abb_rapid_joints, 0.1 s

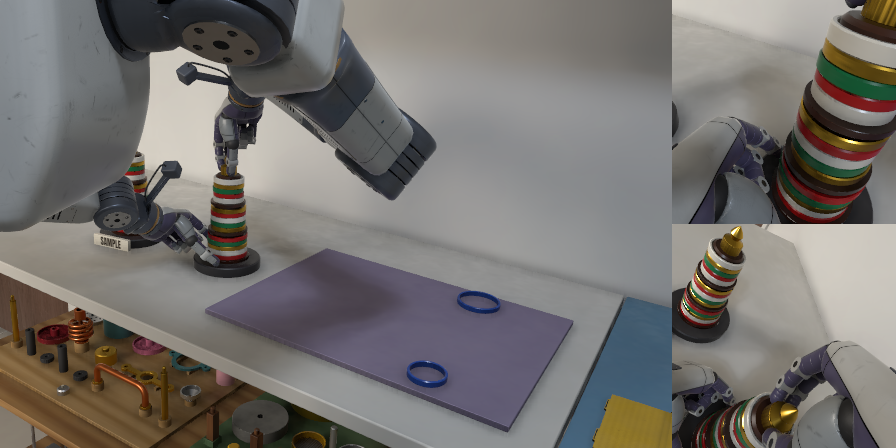R joints 56 22 -55 86 43 -71 20, 637 -47 192, 0 0 -100, 87 50 0, 20, tips 15 29 124, 23 64 124, 6 64 125, -10 42 57, -22 41 52. L joints 36 19 -63 75 4 -30 102, 628 -20 27, 21 -68 -70, -96 -27 -2, 52, tips 22 -2 125, 19 -94 126, 6 -44 73, -10 -40 65, -21 -40 59. Torso joints 801. Base. Camera -427 -375 468, 94 11 -32, 14 -99 7
T_ROB_R: MoveAbsJ [55.6,22.0,-54.6,86.3,43.5,-70.7,19.8], vmax, fine, tool0;
T_ROB_R: g_MoveTo 20.0;
T_ROB_R: Set_thumb [14.6,29.2,123.9];
T_ROB_R: Set_index [23.0,63.8,124.3];
T_ROB_R: Set_middle [5.8,64.4,125.1];
T_ROB_R: Set_ring [-10.1,41.7,56.6];
T_ROB_R: Set_little [-21.5,41.4,51.5];
T_ROB_L: MoveAbsJ [35.7,18.8,-63.3,74.7,4.5,-30.2,102.5], vmax, fine, tool0;
T_ROB_L: g_MoveTo 52.4;
T_ROB_L: Set_thumb [22.2,-1.6,124.8];
T_ROB_L: Set_index [18.6,-94.4,126.1];
T_ROB_L: Set_middle [6.1,-43.7,72.5];
T_ROB_L: Set_ring [-10.0,-40.0,65.1];
T_ROB_L: Set_little [-21.3,-39.6,58.5];
Set_torso [801.2];
Set_base [0.0,0.0,0.0];

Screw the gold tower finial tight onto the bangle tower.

T_ROB_R: MoveAbsJ [54.5,16.3,-55.1,87.2,24.6,-84.4,49.6], vmax, fine, tool0;
T_ROB_R: g_MoveTo 5.4;
T_ROB_R: Set_thumb [16.0,40.7,120.9];
T_ROB_R: Set_index [22.4,59.7,123.2];
T_ROB_R: Set_middle [5.6,57.0,122.6];
T_ROB_R: Set_ring [-10.1,43.7,55.6];
T_ROB_R: Set_little [-21.2,41.6,51.3];
T_ROB_L: MoveAbsJ [35.9,18.2,-64.0,72.8,5.2,-30.1,102.1], vmax, fine, tool0;
T_ROB_L: g_MoveTo 52.1;
T_ROB_L: Set_thumb [14.7,-1.2,124.7];
T_ROB_L: Set_index [14.7,-94.0,125.8];
T_ROB_L: Set_middle [6.1,-43.7,72.4];
T_ROB_L: Set_ring [-10.0,-40.0,64.9];
T_ROB_L: Set_little [-21.1,-39.7,58.5];
